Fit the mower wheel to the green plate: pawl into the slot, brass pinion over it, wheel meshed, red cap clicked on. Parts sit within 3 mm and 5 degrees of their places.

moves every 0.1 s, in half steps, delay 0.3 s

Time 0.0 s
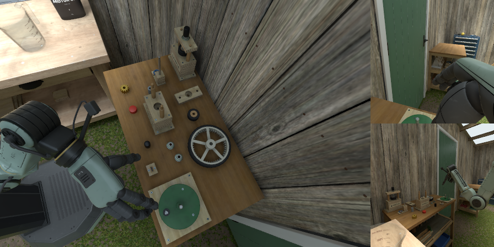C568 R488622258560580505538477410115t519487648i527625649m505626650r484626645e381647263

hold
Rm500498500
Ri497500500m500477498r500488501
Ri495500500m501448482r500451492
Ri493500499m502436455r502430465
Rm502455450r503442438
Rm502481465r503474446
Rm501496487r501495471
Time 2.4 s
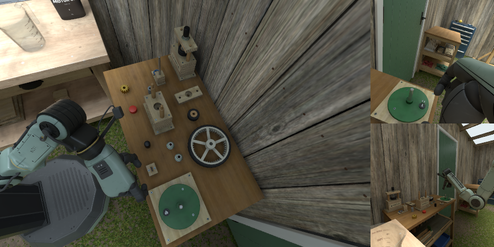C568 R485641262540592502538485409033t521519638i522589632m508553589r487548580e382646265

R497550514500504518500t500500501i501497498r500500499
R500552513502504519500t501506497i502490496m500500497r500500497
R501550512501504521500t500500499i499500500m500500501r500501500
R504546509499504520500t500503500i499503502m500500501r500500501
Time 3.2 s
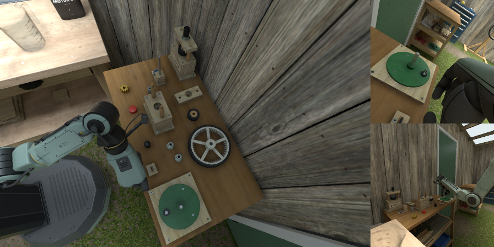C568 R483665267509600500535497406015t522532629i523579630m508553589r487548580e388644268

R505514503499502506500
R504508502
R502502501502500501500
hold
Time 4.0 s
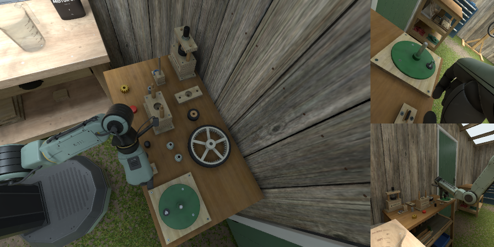C568 R484672269500600500533500406015t522532629i523580631m508553589r487548580e393641269

R511532510
R514538512
R512536508
R506528505500500500500
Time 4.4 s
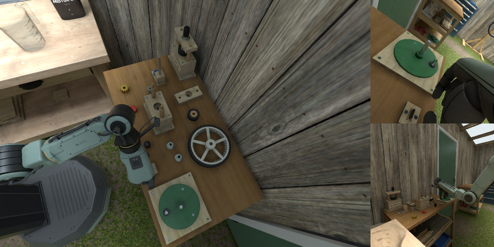C568 R486675270500600500533500406015t522532629i523580631m508553589r487548580e393641269

R503524504
R502522501
R500518500
R500512500
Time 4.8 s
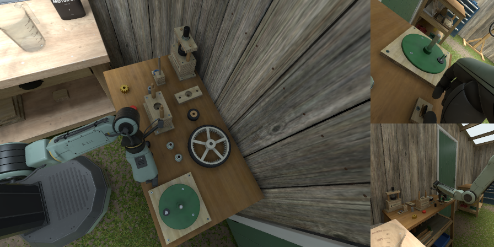C568 R488683272500600500533500406015t522532629i523580631m508553589r487548580e394640270

R500506500
R500502500
hold
hold
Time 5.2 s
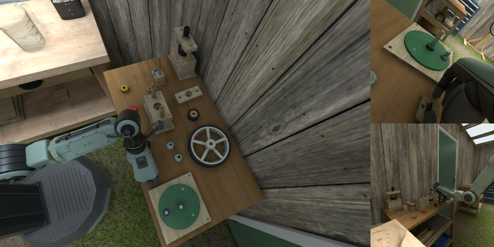C568 R488687272500600500533500406015t522532629i523580631m508553589r487548580e394640270

Rt500503500i500496500
Rt500505500i501495500
Ri501495500
Ri501495500
Ri500495500
Rt500502500i500495500
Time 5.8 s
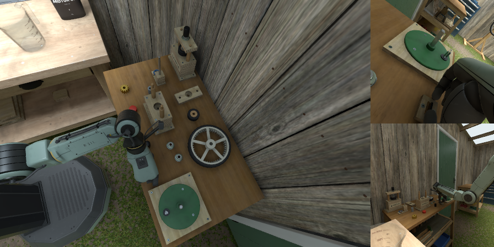C568 R488687272500600500533500406010t522536629i524576631m508553589r487548580e394640270

Rt500502500i500495500
Rt500503500i501495500
Rt500499499i500499499
Rt500500499m500500498r500500498
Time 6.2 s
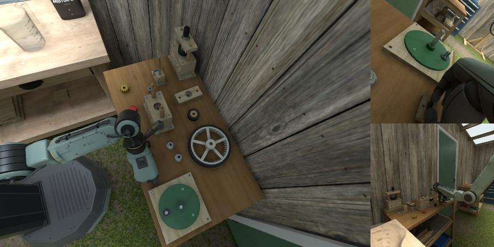C568 R488687272500600500533500406004t522538629i524570631m508553589r487548580e394640270

Rm500500497r500500497
Rt500502500i500498500m500500497
Rm500500498r500501498
Rm500500498r500501498
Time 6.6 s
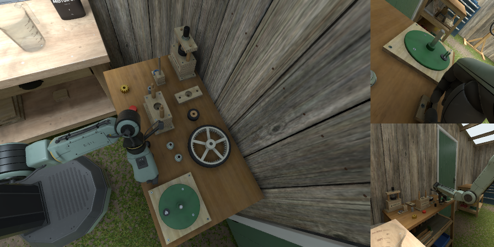C568 R488687272500600500533500406004t522538628i524569630m508553588r487548579e394640270

hold
R500498500
R500492500
R500484500
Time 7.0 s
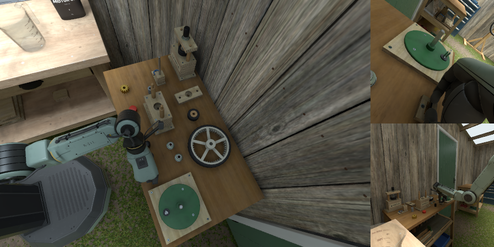C568 R488686272500600500533500406004t522538629i524569631m508553586r487549576e394640270

R500478500
R500476500
R500480500
R500488500
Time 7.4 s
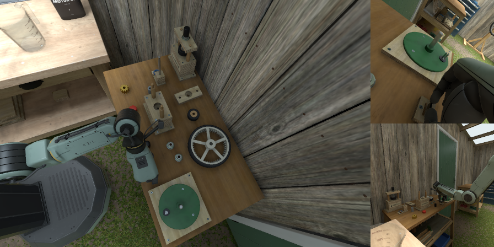C568 R488684272500600500533500406004t522538629i524569631m508553585r487549575e394640270

hold
hold
hold
R501494498
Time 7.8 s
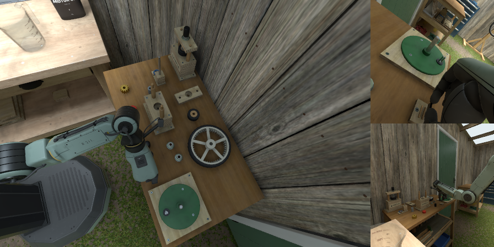C568 R488680272500600500533500406004t522538629i524569631m508553585r487549575e394640270

R503488495
R508484484
R513484469
R521480450500502500500
R526476435499502497500
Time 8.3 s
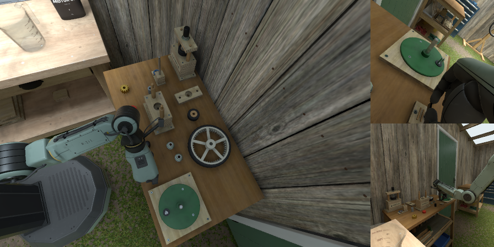C568 R488679272500600500533500406004t522538629i524569631m508553585r487549575e395640270

R531476424499502497500
R533478416499502497500
R534490414
R532506418502500496500
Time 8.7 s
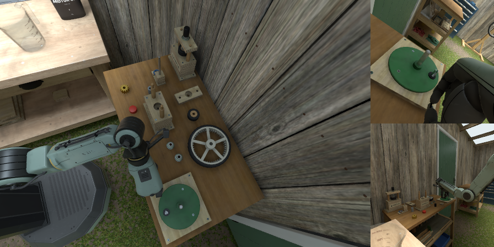C568 R493674259501600500532500405004t522538629i524569631m508553585r487549575e398639267

R529514429
R524518443499500497500
R516516463
R508510479499498497500
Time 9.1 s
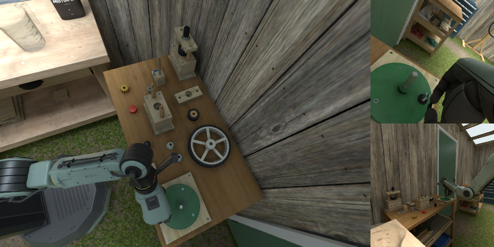C568 R500673242502600501531500405004t522538629i524569631m508553585r487549575e402637259

R504504493
hold
hold
hold
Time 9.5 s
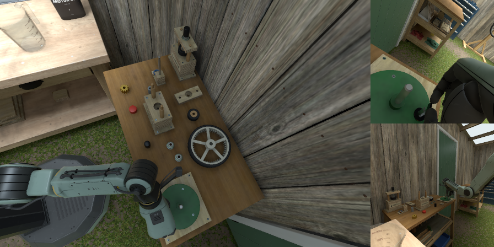C568 R504676233503600501532500405004t522538629i524569631m508553585r487549575e404636256

R500506500
R498510499499502502500
R498512499
R500510500
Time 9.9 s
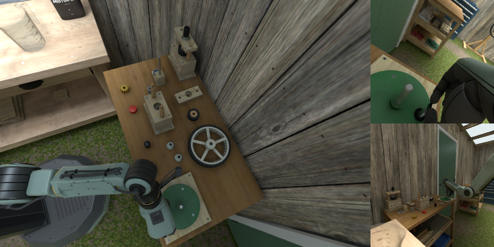C568 R504676233504600501532500405004t522538629i524569631m508553585r487549575e404636256

R500512500
R500514500
R500516500
R500516500
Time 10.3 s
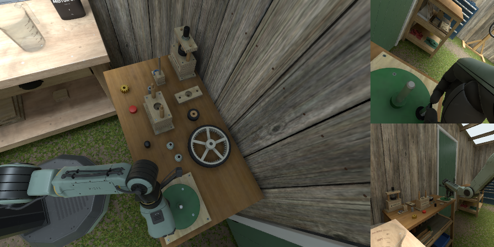C568 R504679233503600500531499405004t522538629i524569631m508553585r487549575e404636256

R500514500
R500512500
hold
R500502500
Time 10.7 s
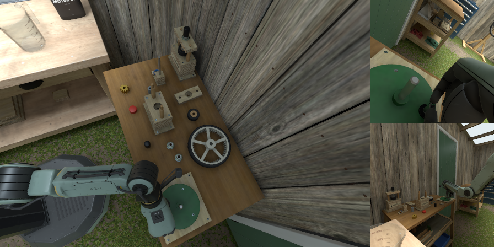C568 R504682233503600500531500405004t522538629i524569631m508553585r487549575e404636256

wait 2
Ri500499499
Rt500501500i500499500
Rt500499500i500501500
hold
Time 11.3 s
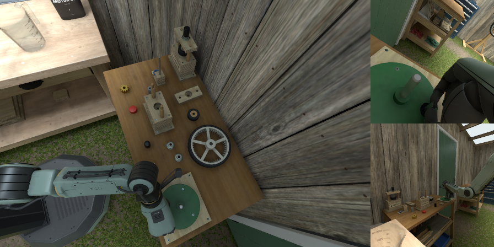C568 R504684233503600500531500405004t522538629i524569631m508553585r487549575e403636256

Rt500498500i500502500
Rt500497500i499506500m500500502r500500502
Rt500494500i499509500m500500503r500499503
Rt500494500i499509500r500499503
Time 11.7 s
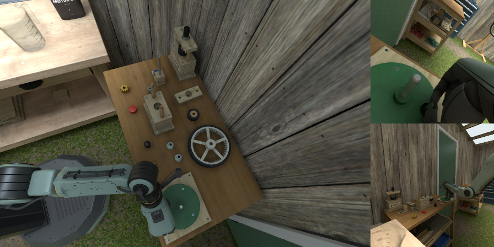C568 R504684233503600500531500405005t522537629i524569631m508553585r487549575e403636256

Rt500497500m500500502
Rt500501500m500500502r500500501
R500498500r500500501
R500488500
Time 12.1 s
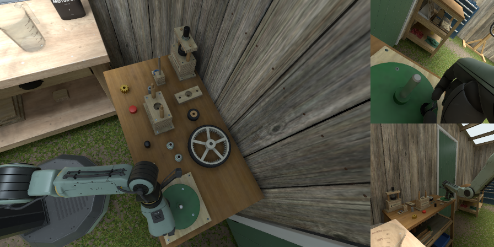C568 R504684233503600500531500405013t522533629i524577631m508553587r487549578e403636256

R498476499
R496468500
R494466499
R494470499
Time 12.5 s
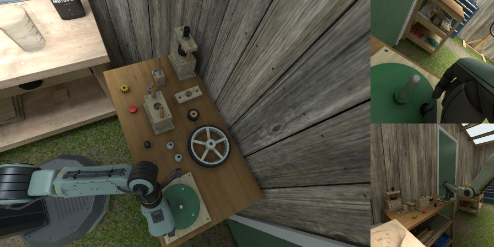C568 R504683233503600500531500405015t522532629i523580631m508553589r487548579e404636256

R496478498
R498490499
hold
hold
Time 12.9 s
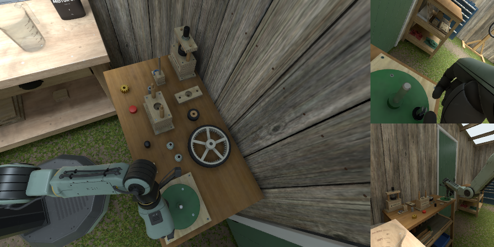C568 R503675232503600500531499405015t522533629i523580631m508553589r487548579e404636256

R500500500
hold
Rt501497505i499504506
Rt501485515i497518516
Rt499471519i496534517
Rt497464513i498533510
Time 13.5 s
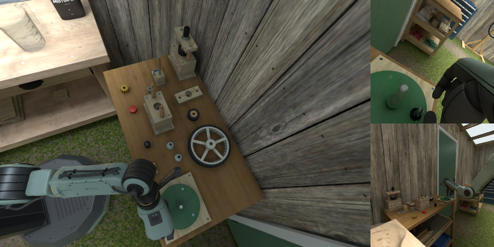C568 R503674232503600500531500405015t522533629i523581631m508553589r487548579e404636256

Rt498471504i500524501
Rt499485499
Rt499493498
Rt499497499
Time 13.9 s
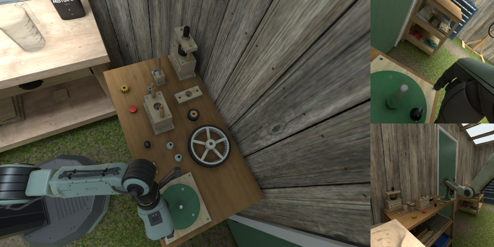C568 R503674232503600500531500405069t521498649i519619650m508553589r487548579e404636256

hold
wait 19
R490494511500496496500t500506501i500498500
R480488526503494490500t500510501i500495501
R467478544504494488500t500512501i500493501
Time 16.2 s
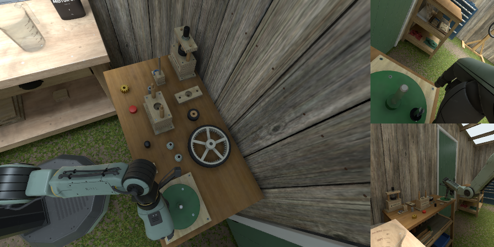C568 R503674232503600500531500405082t520487647i520623649m508553589r487548579e404636256

R454470560504492487500t500511500i500494499
R449470575506490487500t499510500i499496498
R449472584506492487500t500510500
R451474589506492487500t500511500i500496499
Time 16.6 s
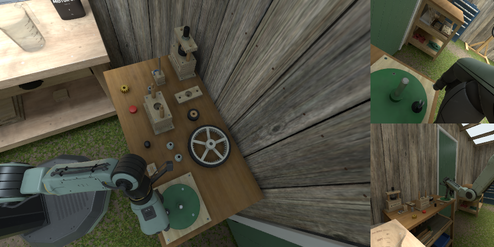C568 R499671238509600502535499406067t520497649i520613652m508553589r487548579e397640257

R450478591508492488500t500511500i500493500
R451482594508492488500t499509500i500490500
R453486595508490488500t500503500i500490500
R454490596508490488500t500502500i500495500
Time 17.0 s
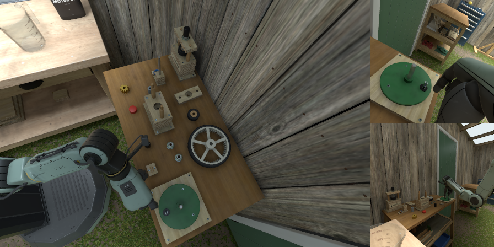C568 R488665256519598507541499409052t520510649i519608650m508553589r487548579e384646261

R456494597508492488500t500502500i500495500
R458498597508492488500t500501500i500497500m500500499r500500499
R458500597508492488500t500501500m500500498r500500498
R458504597508492488500i500498500m500500501r500500501
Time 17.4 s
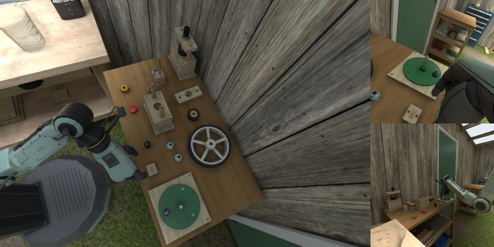C568 R478661277528595514547499412039t519517649i519597650m508553589r487548579e374649265

R458506597510492489500t500502500i500497500m500499500r500501500
R459510596509490491500t500501500i500499500m500500501r500500501
R459512596507490490500
R459516596510492489500t500499500
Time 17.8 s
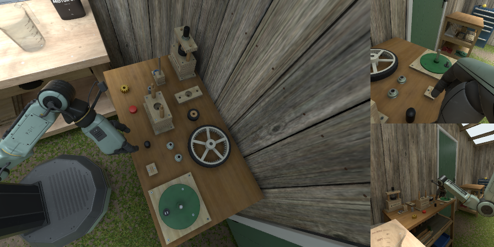C568 R469661299536591520552499414036t519519649i519594650m508553588r487548578e366651267

R457520595510492489500
R456524592510492489500
R456524592510492489500
R457528590509492491500
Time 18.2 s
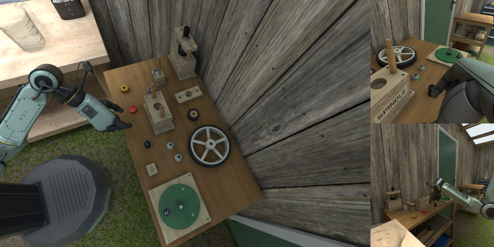C568 R460663318542587527556499417034t519520649i519593650m508552589r487548579e362651270

R456530588509492491500
R460530576509492491500
R464526563508492493500
R475520541507494495500
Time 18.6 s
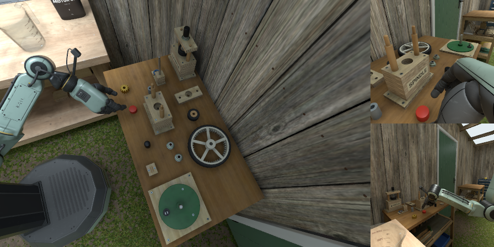C568 R451668340547581535561499420035t519519649i519593650m508553589r487548579e359651273

R487514522504496496500
R496506509503498499500
hold
R501500498
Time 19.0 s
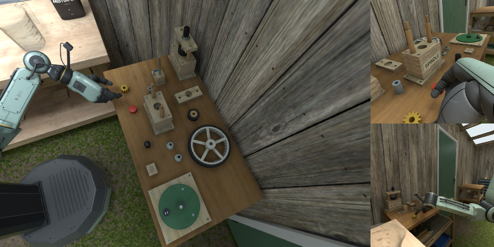C568 R442674357551575543565499424035t519519649i519593650m508553589r487548579e357650276

hold
R502502501
R506508505
R513516511
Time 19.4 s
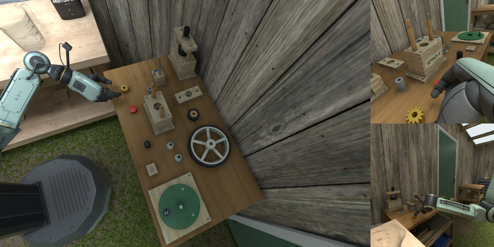C568 R441675358551574544565500424035t519519649i519593650m508553589r487548579e356650276

R521528517
R524532523
R521530520
R517524515
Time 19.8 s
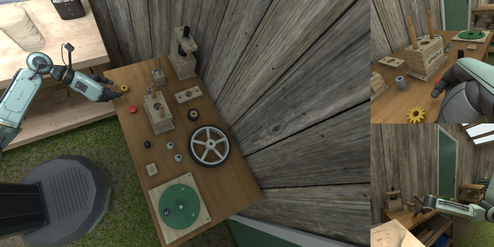C568 R442676359551574544565500424035t519519649i519593650m508553589r487548579e357650277

R513516511
R508512506
hold
hold
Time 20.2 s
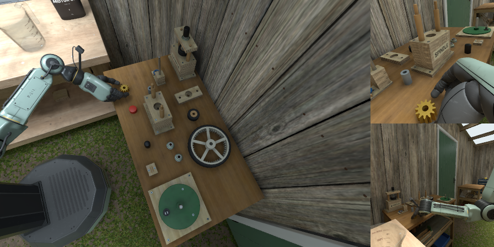C568 R448684364551574544565500424035t519519649i519593650m508553589r487548579e360649282

hold
hold
Rt500504500i500497500
Rt500505500i500495500
Rt500505500i500495500
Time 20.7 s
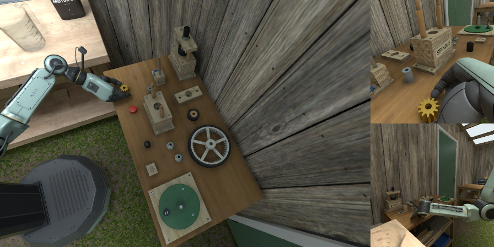C568 R449685364551574544565500424035t519519649i519593650m508553589r487548579e360648283

Rt500504500i500495500
Rt500504500i500495500
Rt500504500i500495500
Rt500504500i500495500
Rt500504500i501495500
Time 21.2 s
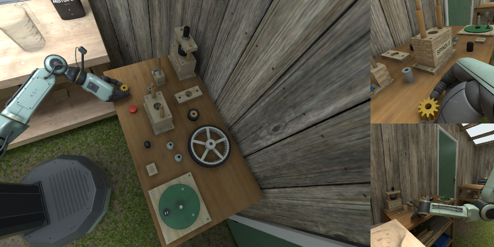C568 R449685364551574544565500424027t519524649i520588650m508553589r487548579e360648283

Rt500504500i500501500
Rt500503499i500497499
Rt501506498i501492498m500500498r500500498
Rt501509498i502487498m500500496r500500496
R500496500t501510498
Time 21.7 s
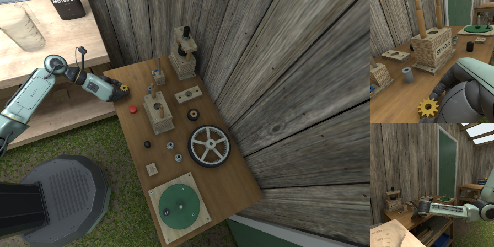C568 R449685364551574544565500424021t520529649i520584650m508553589r487548579e360648283

R500486500t501511498i501489498m500500496r500500496
R500476500t500507499i500494499m500500496r500500497
R500468500t501505499i500496499m500500496r500500497
R500470500t501506499i501495499m500500496r500501497
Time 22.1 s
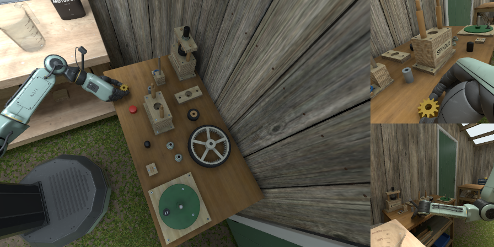C568 R449685364551574544565500424019t520529648i521581650m508553586r487548576e360648283

R500478500t501507499i501493498m500500496r500501497
R500490500t501509499i501492498m500500496r500501497
R500496500t501510498i501491498m500501497
Rt501511498i501490498m500501498r500501498
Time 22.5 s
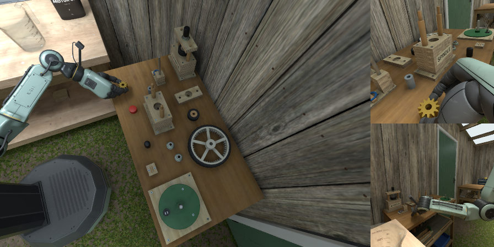C568 R449679364551574544565500424020t519529648i520582650m508553580r487549571e360648283

Rt502512497i502488497
Rr500502499
R502496496m500500499
R504490493t501512498r500501499
R507484481500504500500
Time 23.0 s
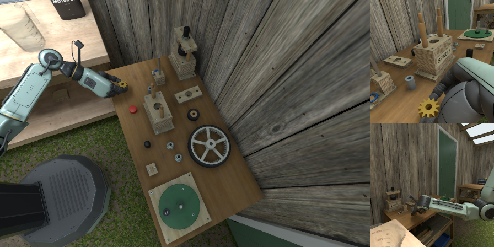C568 R449678365551574544565500424019t520530648i520581650m508554576r487550568e361648283

R514478462501506498500
R524474443501506498500
R532470422500508500500
R537468413500510500500
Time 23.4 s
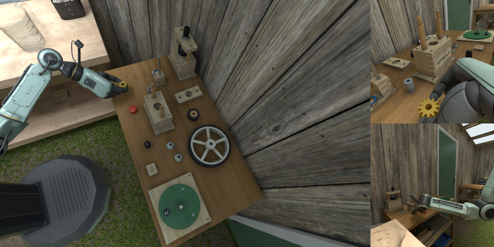C568 R450676362551574543564500423019t520529649i520581650m508554576r487552567e361648282

R537470409500510500500
R537472409501508498500
R535474408501508498500
R535474408499510497500
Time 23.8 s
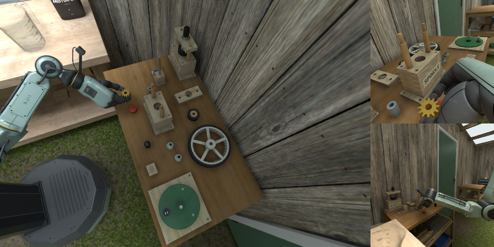C568 R456670346554574541560500420019t520529649i520581650m508554576r487552567e360650275

R535478408498510499500
R534482405500512500500
R535484403501512498500
R534486405499510497500
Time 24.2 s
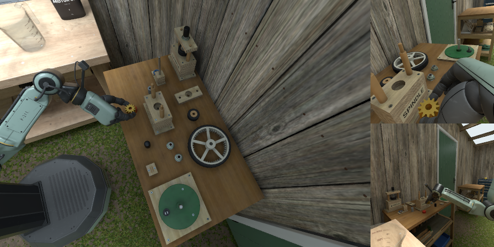C568 R465663326557573538555501416019t520529649i520581650m508554576r487552567e359652267

R534490405498512499500
R534494405500512500500
R534498405500512500500
R535500403499514497500
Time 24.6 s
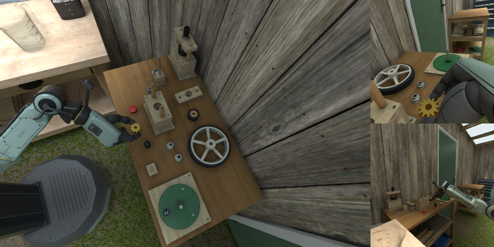C568 R473660304559573534549501413019t520529649i520581650m508554576r487552567e357653261

R535504403499514497500
R534510405498514499500
R538516407500516500500
R539520408500516500500
